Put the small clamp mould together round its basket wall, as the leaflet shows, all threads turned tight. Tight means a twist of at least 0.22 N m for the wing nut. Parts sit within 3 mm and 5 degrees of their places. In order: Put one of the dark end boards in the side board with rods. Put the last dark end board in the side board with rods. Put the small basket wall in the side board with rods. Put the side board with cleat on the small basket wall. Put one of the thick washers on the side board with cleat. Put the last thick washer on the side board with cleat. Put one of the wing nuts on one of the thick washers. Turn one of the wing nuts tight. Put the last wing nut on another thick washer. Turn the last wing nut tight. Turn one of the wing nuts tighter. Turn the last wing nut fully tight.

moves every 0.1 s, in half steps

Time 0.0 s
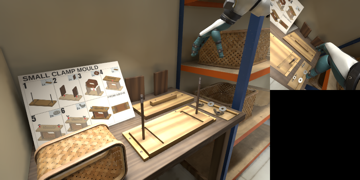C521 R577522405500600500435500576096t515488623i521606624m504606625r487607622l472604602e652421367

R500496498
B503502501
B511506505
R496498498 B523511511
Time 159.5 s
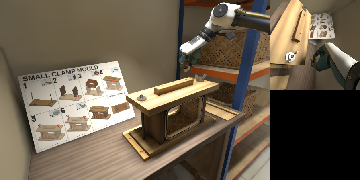C521 R555536408493595531402499482006t515533624i516563626m507545563r490543556l478542551e633503341

R409462415500476502500
R409468411500476502500
R411472410500476502500
R411474408500476502500
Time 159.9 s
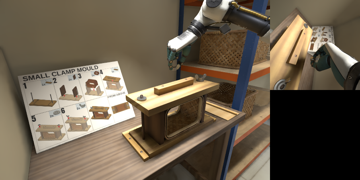C521 R538531392488595530406498467006t515533624i516563626m507545563r490543556l478542551e621509336

R413478408500478502500
R413480406500476502500
R415484404500476502500
R417488404502476502500
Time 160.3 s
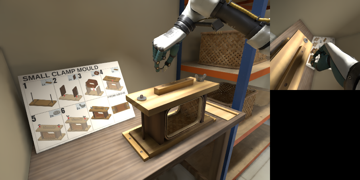C521 R521528375482595527412497453006t515533624i516563626m507545563r490543556l478542551e605513328

R416498402502474502500
R419506406502474502500
R432524417502474502500
R447538434502476502500
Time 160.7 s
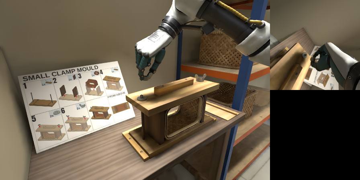C521 R506531358477594525421497439006t515533624i516563626m507545563r490543556l478542551e591516317

R471544458502484502500
R489538481500492500500
R500522494
hold
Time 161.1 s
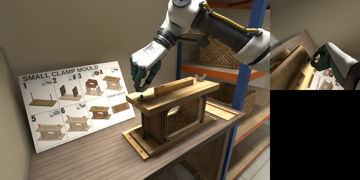C521 R504537355475594524425497434006t515533624i516563626m507545563r490543556l478542551e588517313

R500498498
hold
R500496496
R502500496
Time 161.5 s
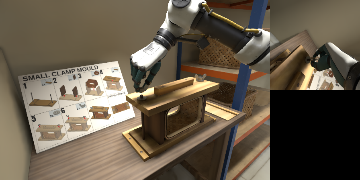C521 R504538355475594524425497434006t515533624i516563626m507545563r490543556l478542551e588517313

R502508498502500502500
R502516498
R500516498
R500514498
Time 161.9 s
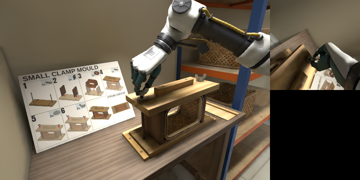C521 R504541355474593525425497434006t515533624i516563626m507545563r490543556l478542551e589518312

R500510498
R500506496500504500500
R500500496500512500500
R500500496500522500500
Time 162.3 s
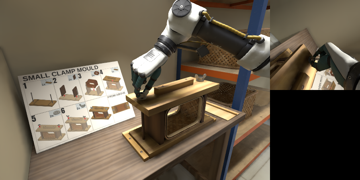C521 R504542355476594526422497438006t515533624i516562626m507545563r490543556l478542551e590519311

R500500496500534500500
R498498496500542500500
R498498496500546500500
R498498496502546500500
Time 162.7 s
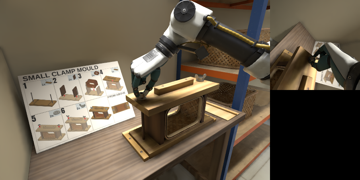C521 R504542355483594531408496461006t514532624i516562625m507545563r490543556l478542551e590522305

R498500496502544500500
R498498496502544500500
R498498496500542500500
R498498496500540500500
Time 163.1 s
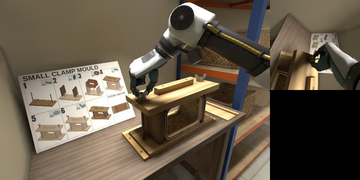C521 R503542354492594535401496488006t514532624i516562625m507545563r490543556l478542551e587525297

R500498496500534500500
R500498496502524500500
hold
hold
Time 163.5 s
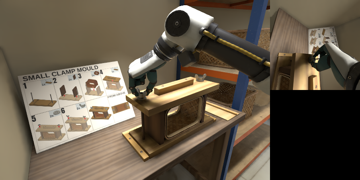C521 R503542354497593536400496501006t514532624i516562625m507545563r490543556l478542551e585525292

Rt504514496r500501500
hold
R500498498498502500500t503510498i501489497
R500498498494506500500t500503499i500496499r500499500
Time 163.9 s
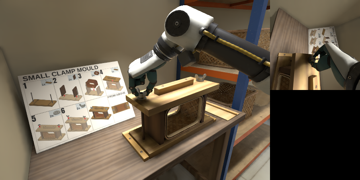C521 R503542354497594535400496502007t514532624i516562625m507545563r490543556l478542551e585525292

R500496500486510501500t499499500i500501500
R502492502478516502500t499497500i500503500
R504486502470522500500t500495500i500505500
R508482501468524500500t501483500i500517500m500500502r500499504l501498504
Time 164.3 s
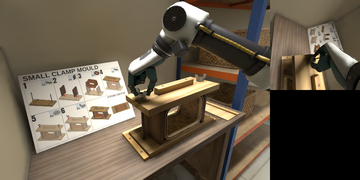C521 R504541354500598521401497514014t513527624i516567626m507545563r490542556l478542551e584523295

R512478501468524502500t502482500i500523499m500498507l500499503
R516482499470524502500i500514499m500498508r500499507l501498505
R516484499472520502500i500504500m500499507l500499503
R512488501482514501500m500501505
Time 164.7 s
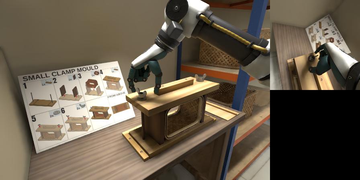C521 R506539354500600501404500528037t515511624i516584625m507543572r490541563l478539556e585521301

R511492509r500500502l500500502
R515496515r500500502
R523498518r500500502l501500502
R535498513
